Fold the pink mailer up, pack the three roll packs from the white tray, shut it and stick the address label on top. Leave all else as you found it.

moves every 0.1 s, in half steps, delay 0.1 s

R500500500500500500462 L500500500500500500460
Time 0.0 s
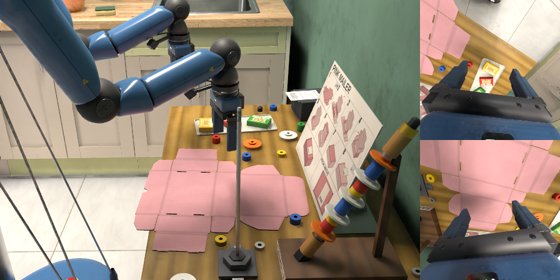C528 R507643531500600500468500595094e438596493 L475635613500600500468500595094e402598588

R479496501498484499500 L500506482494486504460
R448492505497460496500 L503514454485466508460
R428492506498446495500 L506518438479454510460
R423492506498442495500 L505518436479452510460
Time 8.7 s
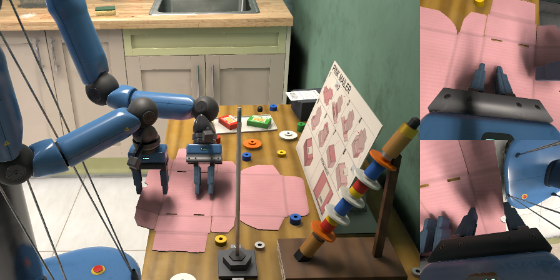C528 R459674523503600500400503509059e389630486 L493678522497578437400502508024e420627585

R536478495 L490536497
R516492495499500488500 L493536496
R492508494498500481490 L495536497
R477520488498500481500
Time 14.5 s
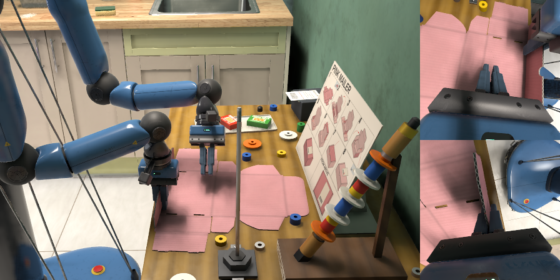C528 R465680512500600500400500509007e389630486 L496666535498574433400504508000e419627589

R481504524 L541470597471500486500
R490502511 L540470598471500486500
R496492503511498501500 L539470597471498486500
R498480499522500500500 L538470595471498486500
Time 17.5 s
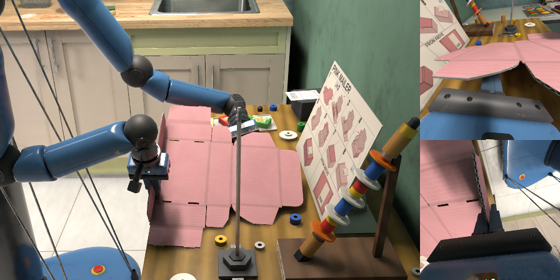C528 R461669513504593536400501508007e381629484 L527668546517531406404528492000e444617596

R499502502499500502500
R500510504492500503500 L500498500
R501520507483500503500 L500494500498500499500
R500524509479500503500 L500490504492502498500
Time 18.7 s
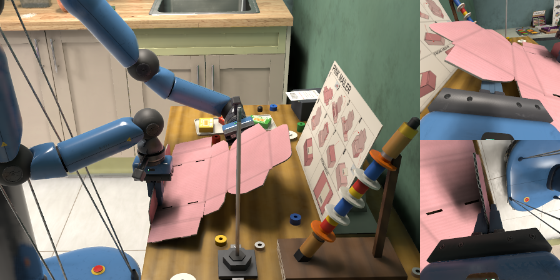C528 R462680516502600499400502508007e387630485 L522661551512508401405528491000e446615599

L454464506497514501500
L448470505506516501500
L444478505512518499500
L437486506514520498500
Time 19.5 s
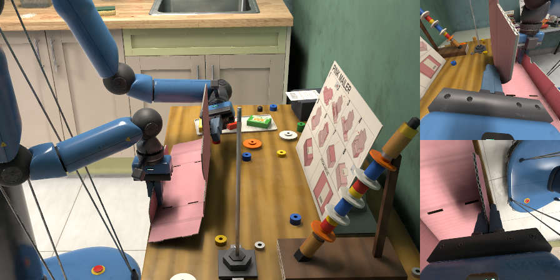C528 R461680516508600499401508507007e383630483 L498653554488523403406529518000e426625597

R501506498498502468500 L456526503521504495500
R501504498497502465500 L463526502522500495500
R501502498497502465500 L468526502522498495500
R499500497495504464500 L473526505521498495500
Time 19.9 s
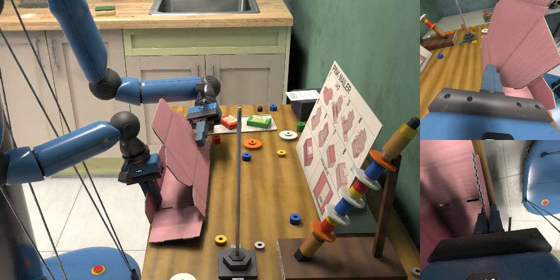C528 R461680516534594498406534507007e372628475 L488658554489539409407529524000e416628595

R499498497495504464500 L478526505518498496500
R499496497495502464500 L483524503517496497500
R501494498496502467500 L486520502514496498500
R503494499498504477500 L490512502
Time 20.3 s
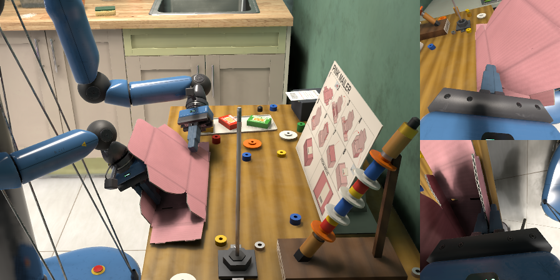C528 R461680516557582496418557505007e366625466 L484663555492551414408528525000e409629594

R504496500 L496506500503500499500
hold
hold
L498504499
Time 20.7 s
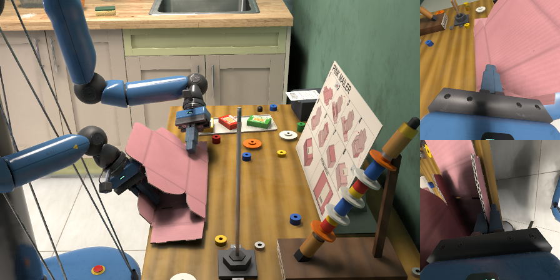C528 R461680515562578495422563504007e365625465 L483664555493553416408529525000e408629594

R504498500
Re503488504 Le504486500
Re504476504 Le504474500
Re506470505 Le506468501
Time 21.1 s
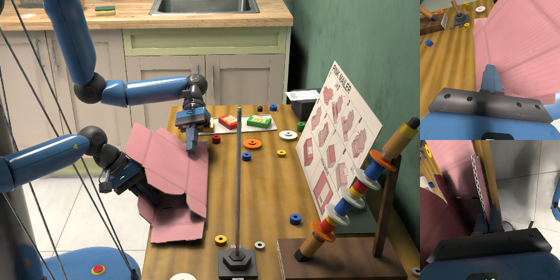C528 R461680515563578495422563504007e366622465 L483664555493553416408529525000e408626594

Re506470505 Le506466501
Re507468508 Le508464502
Re507468508 Le509462500
Re507470508 Le509466500
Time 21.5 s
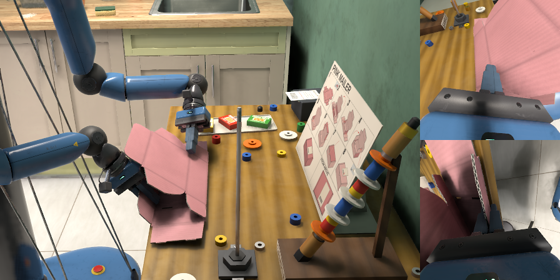C528 R461680515563578495422563504007e367615466 L483664555493553415408529526000e410619594

Re505476507 Le508472502
R504496502e504482504 L500502500e506480501
Re503490504 Le504488500
hold
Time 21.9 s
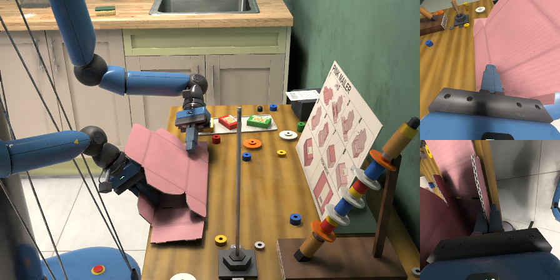C528 R461680515563578495422563504007e368611467 L483664555493553415408529526000e411614594

L498502499
hold
hold
L526486497493506505500
R504496500504504502500 L553474493486510506500
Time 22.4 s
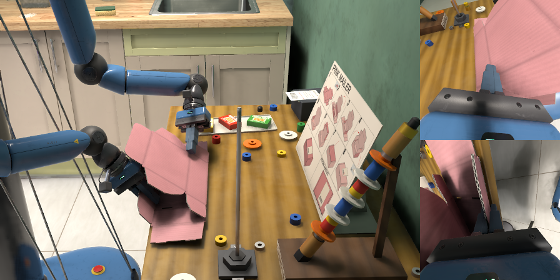C528 R461680515563578495422563504007e368611467 L484664555492552415408529526000e414613595

R504500500504504515500 L570474495489508504500
R504502500504502529500 L571486497497504501500
R504504500504502533500 L574496508505498498500
R503504499505502536500 L569506519513494493500
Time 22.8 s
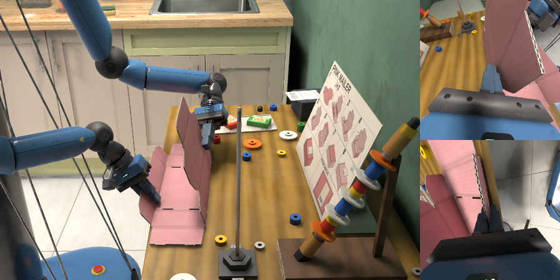C528 R461680516550586496414551506007e370612472 L499660554487547413408528529000e432608596

R501506498505502536500 L551512523513502478500
R500506500504500533500 L530514524512514463500
R500508500505500536500 L519512521511522456500
R500510500505500536500 L512512517510526453500
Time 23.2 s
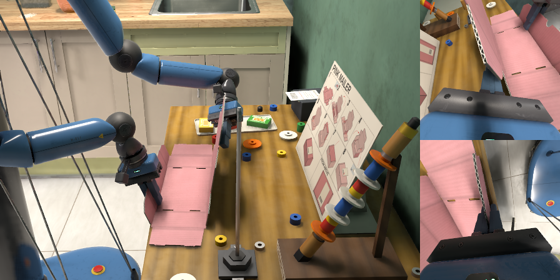C528 R462680516526596497404527508007e378614480 L508663559493557418417542536000e437606597

R498512499505500536500 L507512517509528451500
R496514498505500534500 L508512520509528451500
R496514498505500522500 L510512521511528452500
L510514521511530452500
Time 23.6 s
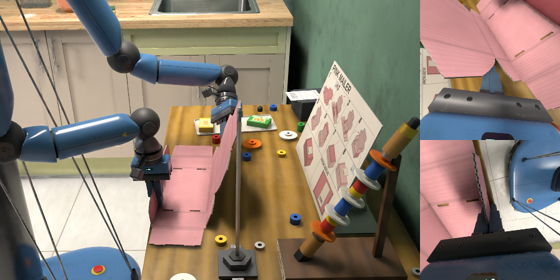C528 R462680516502600499400502508007e388615485 L510665563499564423447565555000e434607598

L508512520508530453500
L508512520508528453500
L511512519509528451500
L512510517509526455500
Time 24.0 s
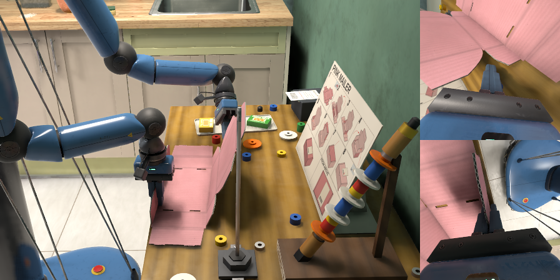C528 R462680516501600499400501508007e388615485 L512668568507568427487573567000e431608598

L506506510507516472500
L503502504503506490500
hold
hold
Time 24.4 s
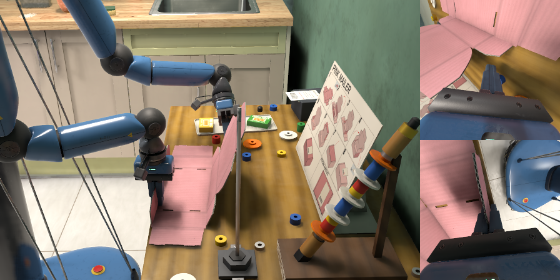C528 R462680516501600499400501508007e388615485 L513669570511570429506571570000e430609598

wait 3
L504500497
hold
L501500498
hold
hold
L486520493
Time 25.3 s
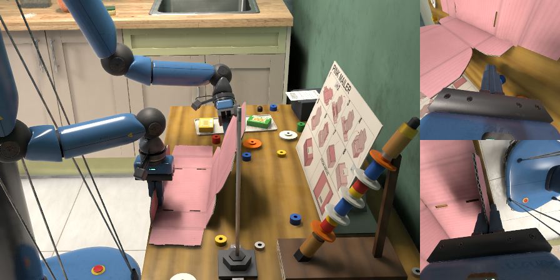C528 R462680516501600499400501508007e388615485 L513669570511570429506571570000e430609598

L470536489500498500500
L457528496
L453510505
L447498503503500499500
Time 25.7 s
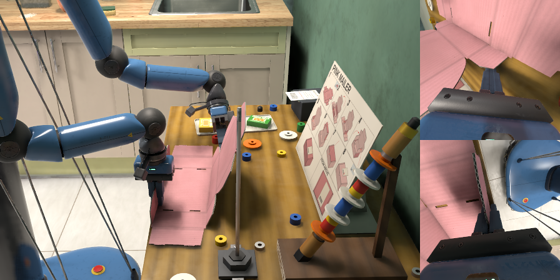C528 R462680516501600499400501508007e388615485 L506674569512569429506571570000e422611597

L445492495506500501500
L449490481511500501500
L458490468516500499500
L468494457519500498500
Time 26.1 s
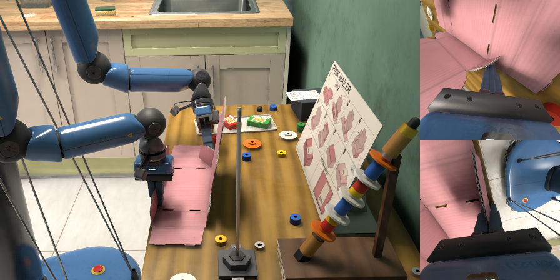C528 R462680516501600500400501507007e388615485 L495672566513574434505566575000e408614594

L476498450518500500500
L488500447518502500500
L502504447519502498500
L513506451514500498500
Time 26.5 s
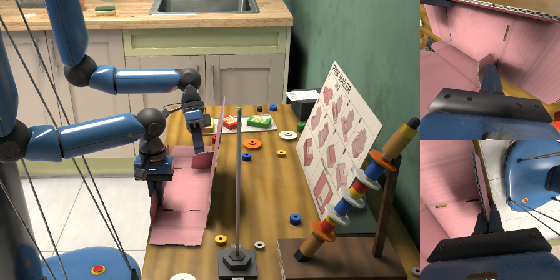C528 R462680516501600500400501508007e388615485 L490672556513583446506554584000e404615592

L519508458
L514506476
L499500493502500501500
L462488510509500500500
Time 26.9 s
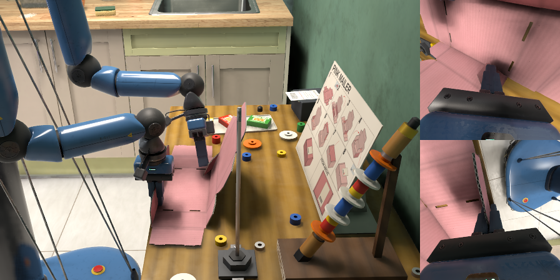C528 R462680516501600500400501508007e388615485 L493673549514585450506550586000e406614591

L426474523519500498500
L427458544526500497500
L441450560530500497500
L438462565525500499500
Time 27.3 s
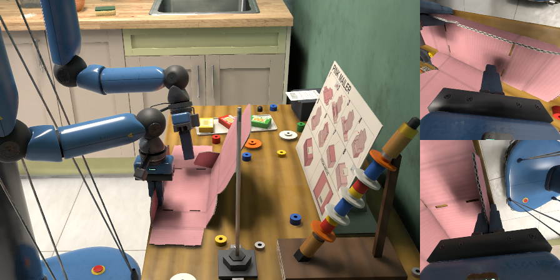C528 R462680516501600500400501508007e388615485 L479666556515592463507536593000e391615594

L426480564516502499500
L419500556
L422520544504500502500
L446548522
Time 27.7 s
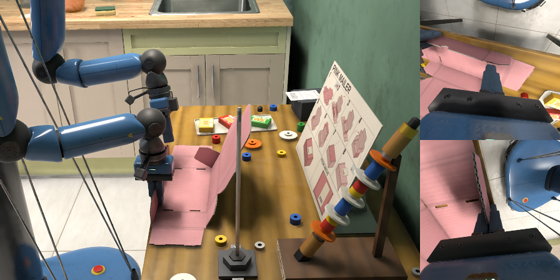C528 R462680516501600500400501508007e388615485 L463663568516595473508526596000e373611596

L477566502
L494546495
L501516498500500500500
hold
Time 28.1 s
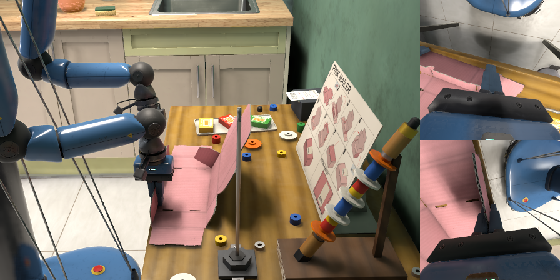C528 R462680516501600500400501508007e388615485 L457673570515595473507526596000e370610596

hold
L525498508
L548500515
L559500507
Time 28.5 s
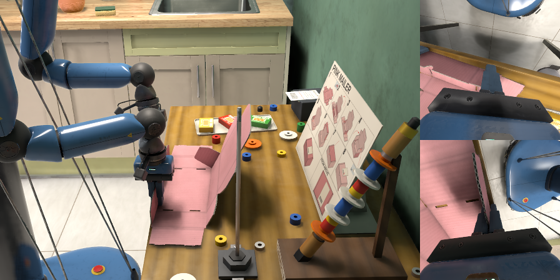C528 R462680516501600500400501508007e388615485 L461673571516595473507526596000e374612595

L556500495
L553500479
L546500467
L536498455
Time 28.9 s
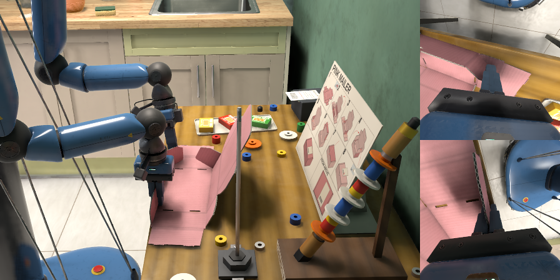C528 R462680516501600500400501509007e388615485 L472673569515595473507526596000e386614594

L526498448
L511500443
L497500443
L485500450
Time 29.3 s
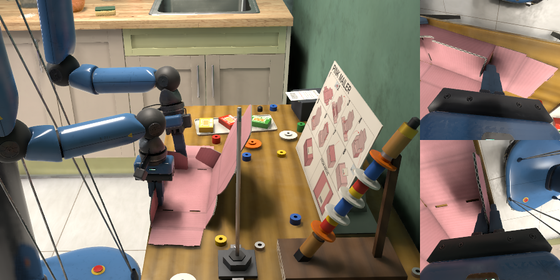C528 R462680516501600500400501509007e388615485 L477673557515595474507525596000e391614594

L477500462
L484500479
L496494494
L513460506
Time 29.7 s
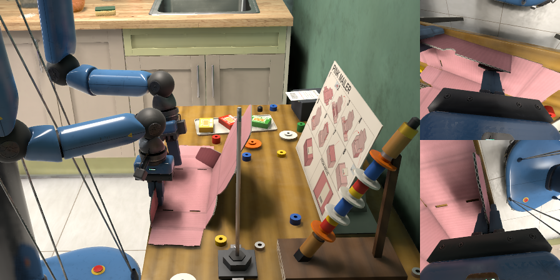C528 R462680516501600500400501508007e388615485 L473672551515595474507525596000e390614595

L524428519
L528432543494500499500
L526454569489500499500
L524474586485498499500
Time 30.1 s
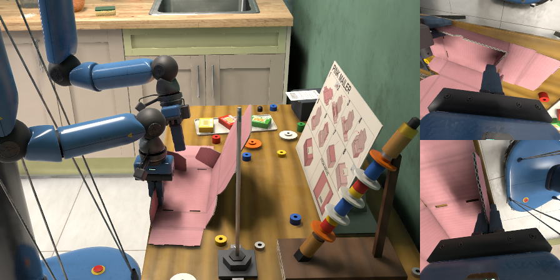C528 R462680516501600500400501508007e388615485 L478660558516594470508529595000e391615594

L526486591485498499500
L525494593485500499500
L523494588485500499500
L515496555
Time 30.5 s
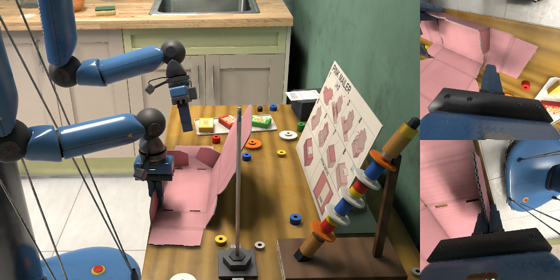C528 R462680516501600500400501508007e388615485 L483656578517590459507540591000e395615592

L506500519
hold
hold
hold
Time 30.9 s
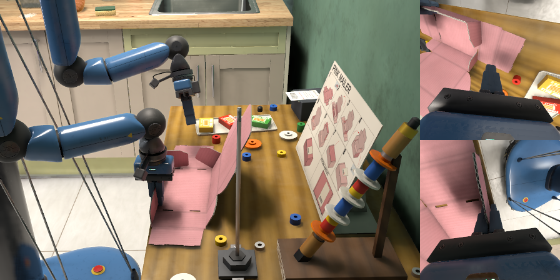C528 R462680516501600500400501508007e388615485 L484656582517589457507542590000e396615592

hold
R495502497509500500500 L506512532476500504500
R495492497518500500500 L509524567451500505500
R497484496522500500500 L513524578442500505500
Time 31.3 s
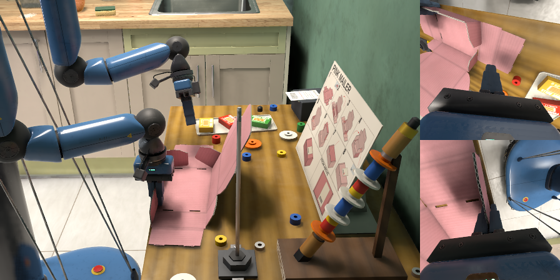C528 R461680515501600504400501508007e386615484 L484658587516583446506553584000e401615594

R499480497522502500500 L509526567446500505500
R499480497521502497500 L505546536458500504500
R499480497521500497500 L499566497472500502500
R499486497 L494556454486500502500
